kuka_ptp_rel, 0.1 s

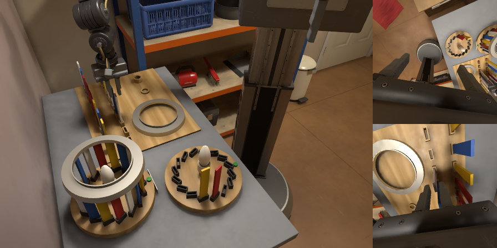R joints 89 104 -124 115 -57 -14 -118, 198 -593 170, 0 0 -100, 58 -82 0, 20. L joints 148 -6 -131 99 -32 50 -159, 457 -1 546, 0 0 -100, 0 -100 0, 110. Torso joints 934. Base. Camera 954 -221 759, -72 -10 -68, -14 99 0

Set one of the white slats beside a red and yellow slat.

R: PTP_REL {A1 -3.68, A2 -1.64, A3 0.32, A4 -0.66, A5 3.58, A6 -0.03, A7 0.28}
L: PTP_REL {A1 -0.02, A2 0.07, A3 0.02, A4 0.16, A5 0.01, A6 -0.15, A7 0.05}
